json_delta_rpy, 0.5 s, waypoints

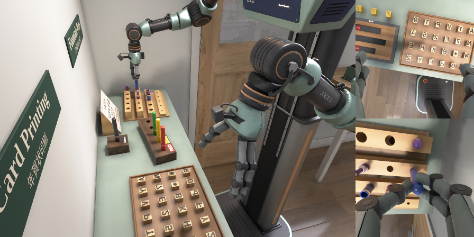R 397 -563 122, 3 -10 -99, -2 -100 10, 2, tips 0 -10 144, 12 9 146, -12 9 146. L 402 265 268, 37 0 -93, 0 -100 0, 126, tips 0 75 145, 12 -74 147, -12 -74 147. Base. Camera 617 559 625, -31 -77 -56, -93 38 0

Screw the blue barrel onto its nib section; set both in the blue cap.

{"right": {"position": {"x": 2.9, "y": -2.2, "z": -4.3}, "rotation": {"roll": -0.2, "pitch": -0.1, "yaw": -70.4}, "grip": 0.00, "thumb": {"thumb_x": 0.0, "thumb_y": 16.0, "thumb_z": -8.0}, "index": {"index_x": 0.0, "index_y": -14.7, "index_z": -6.7}, "middle": {"middle_x": 0.0, "middle_y": -12.6, "middle_z": -5.3}}, "left": {"position": {"x": 0.5, "y": -0.7, "z": -0.2}}, "base": {"forward": 0.1, "left": 0.4, "turn_left": 0.0}}
